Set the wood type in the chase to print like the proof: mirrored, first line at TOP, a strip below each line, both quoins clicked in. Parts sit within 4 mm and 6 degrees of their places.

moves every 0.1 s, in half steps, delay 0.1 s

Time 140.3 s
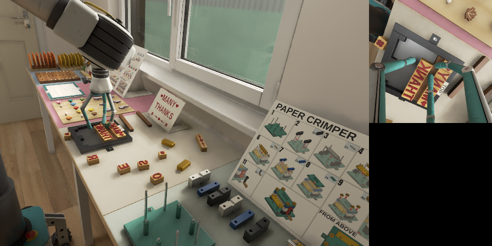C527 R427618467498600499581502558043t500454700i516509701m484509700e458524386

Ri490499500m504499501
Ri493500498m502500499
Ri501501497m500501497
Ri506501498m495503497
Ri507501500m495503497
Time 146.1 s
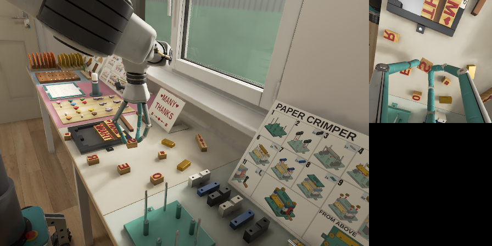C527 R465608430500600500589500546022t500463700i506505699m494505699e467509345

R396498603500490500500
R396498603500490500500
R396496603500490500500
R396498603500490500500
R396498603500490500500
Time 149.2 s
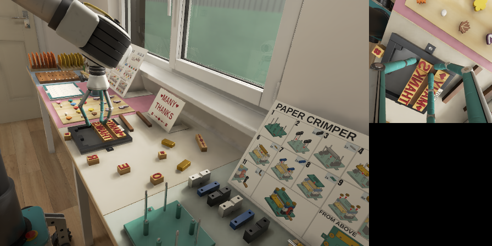C527 R423618472500600497580502560046t500446699i515510697m486510697e455525393

Rt500507500i501500502m499500502
Rt500510500i499499502m500499504
Rm504498503
Rt500503500m503499502
Rm501500499
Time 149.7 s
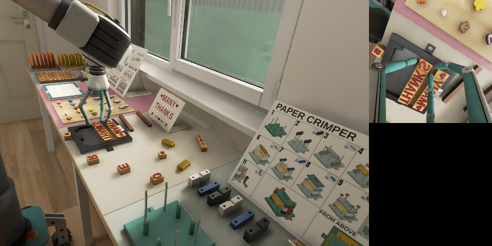C527 R423618472500600497580502560040t500455700i515510699m487508701e455525393

Rm498501498
hold
hold
Rm499500500
R497496500
R499476502
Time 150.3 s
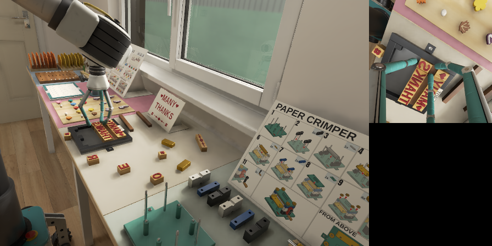C527 R423618472500600497580502560040t500455699i515510699m485509699e455525393

R505456506
R531450525501502498500
R563458546501506498500
R592474567500508500500
R609488578502508501500
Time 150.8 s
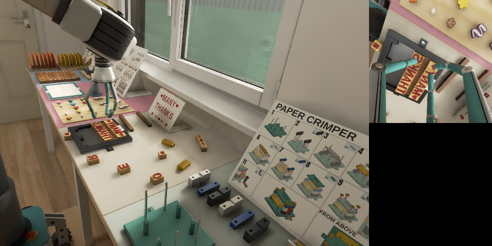C527 R433610479500600498581501558040t500455699i515510699m485509699e457520396

R616496581503508500500
R615498580504508498500
R611500578504508498500
R602506571504508498500
R576518552
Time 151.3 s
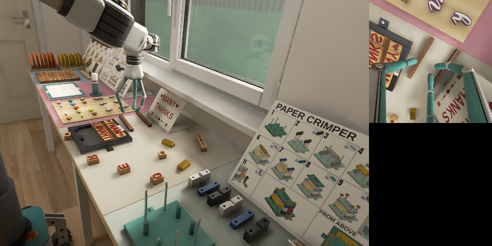C527 R458610496499600499585501553040t500455699i515510699m485509699e453515411

R544528532502504497500
R516526512
hold
hold
hold
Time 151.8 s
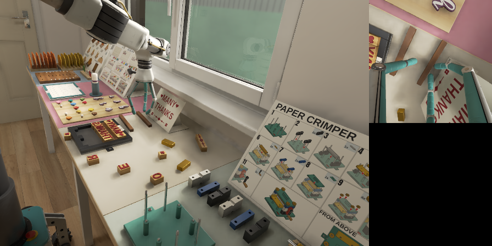C527 R464615500500600500586500552040t500456699i515510699m485509699e449515416

R497498500
hold
Rt500513500i512506500m488506500
Rt500514501i515508500m486508500
Rt500514501i513507500m487507500
Rt500514500m494504500
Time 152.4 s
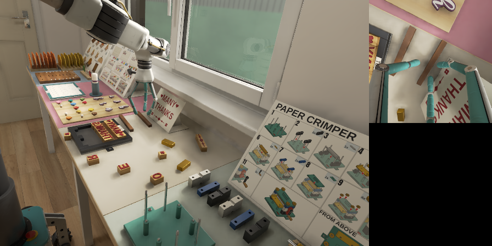C527 R464615500500600500586500552050t500468700i527516699m473515699e449515416

Rt500515499
hold
hold
hold
hold
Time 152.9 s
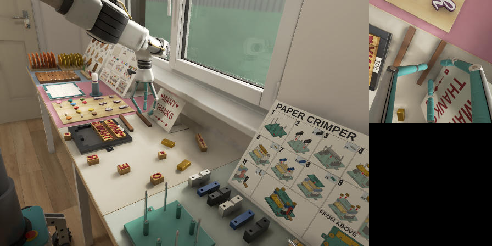C527 R464615500500600500586500552044t500484699i530518699m470518699e449515416

hold
R496516499
R496532499
R496542499499498502500
R497536500
R497524500500500500500
hold
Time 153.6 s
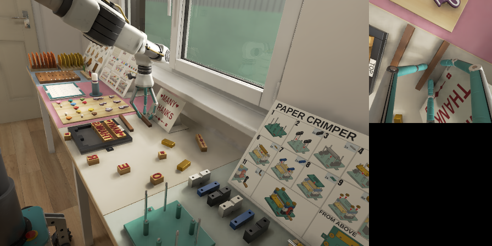C527 R464622500499600500585501552044t500484699i530518699m470518699e445518419

hold
hold
Rt500507500i493496500m507496500
hold
Rm506496500
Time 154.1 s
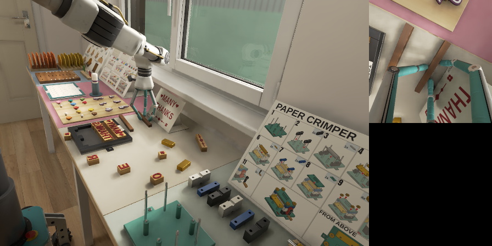C527 R464623500500600500586501552034t500489700i525516699m474516699e445518419

Rt500504500i496497501m504497501
Rt500506499i495495500m505495500
Rt500508498i494493500m506493499
Rt500510497i495492499m506492498
Rt500511496i496491498m506491497
R496498499t500513496
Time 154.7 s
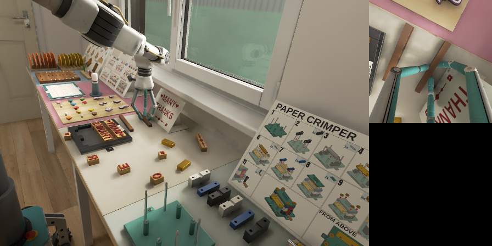C527 R464623500500600500586500552029t500490700i522514700m478514700e445518419

hold
hold
hold
R497476500
R497454498500502500500
R490434490500516500500
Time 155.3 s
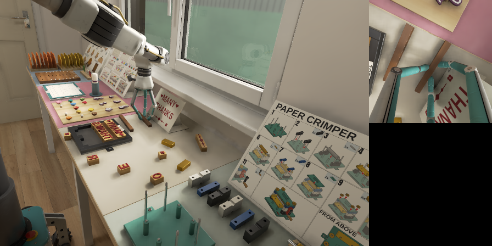C527 R464621500500600500586500552029t500490701i522514700m478514700e447517417

R478432476498538499500e537492455
R460450456497572500500
R443474439497604500500
R435492426497622500500
R430496422496630502500
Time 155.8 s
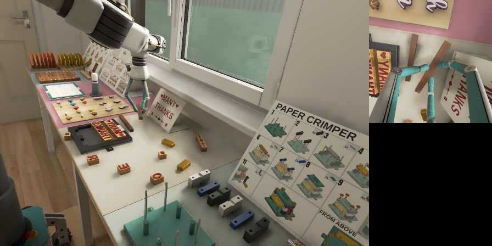C527 R457611492500600499600500507029t500490701i522514700m478514700e455518403

R432498424496632502500
R430498422495632504500e501542427
R430498422496632502500e495546425
R432498424496632502500e490548421
R432498424498632503500e487548419
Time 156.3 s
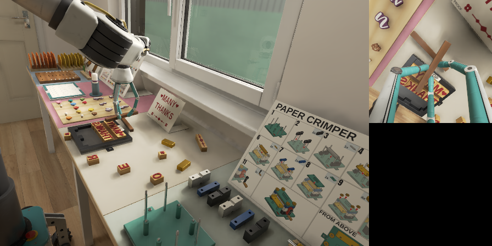C527 R442611475497600499559501420029t500490701i522514700m478514700e456527386

R432498424498630503500e479550416
R430498422498630503500
R430498422498630503500
R433498425499626504500
R439500431500618503500
